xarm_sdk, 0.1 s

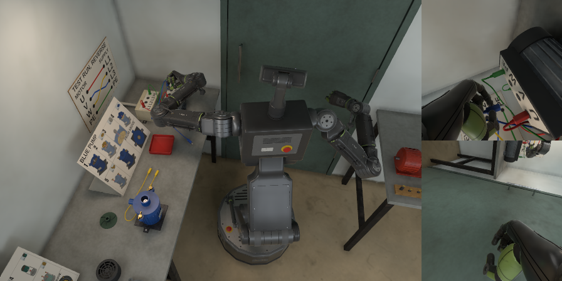R 361 -423 966, 82 -31 -48, 35 94 0, 8, tips 17 31 106, 18 64 108, 7 43 74, -10 41 66, -22 39 59. L 465 507 1014, -17 90 -39, -98 -17 4, 2, tips 18 -35 106, 19 -58 107, 7 -45 62, -10 -43 55, -22 -42 50. Base. Camera -849 276 2220, 61 0 -80, -4 -100 -3
right.set_servo_cartesian([360.8, -422.9, 965.6, -179.5, 61.6, 160.1])
right.set_gripper_position(68)
right.move_thumb(16.9, 30.6, 106.0)
right.move_index(17.6, 63.6, 107.8)
right.move_middle(6.6, 43.1, 73.7)
right.move_ring(-10.0, 40.7, 65.5)
right.move_little(-21.6, 38.7, 59.5)
left.set_servo_cartesian([464.5, 507.4, 1014.3, 174.0, 66.7, -85.6])
left.set_gripper_position(13)
left.move_thumb(17.5, -35.1, 106.1)
left.move_index(19.0, -58.1, 107.0)
left.move_middle(6.8, -45.2, 61.7)
left.move_ring(-10.0, -43.3, 55.2)
left.move_little(-21.9, -42.0, 50.2)
base.move(0.0, 0.0, 0.0)

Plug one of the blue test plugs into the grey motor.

right.set_servo_cartesian([360.4, -422.7, 965.7, -179.5, 61.6, 160.1])
right.set_gripper_position(71)
right.move_thumb(17.0, 31.0, 105.9)
right.move_index(17.4, 63.5, 107.8)
right.move_middle(6.6, 43.3, 73.4)
right.move_ring(-10.0, 40.7, 64.7)
right.move_little(-21.4, 38.6, 59.6)
left.set_servo_cartesian([464.6, 507.4, 1000.5, 173.2, 66.6, -85.7])
left.set_gripper_position(0)
left.move_thumb(17.8, -43.5, 101.6)
left.move_index(20.4, -49.2, 101.9)
left.move_middle(6.8, -44.8, 62.3)
left.move_ring(-10.1, -43.4, 55.1)
left.move_little(-22.2, -41.9, 50.0)
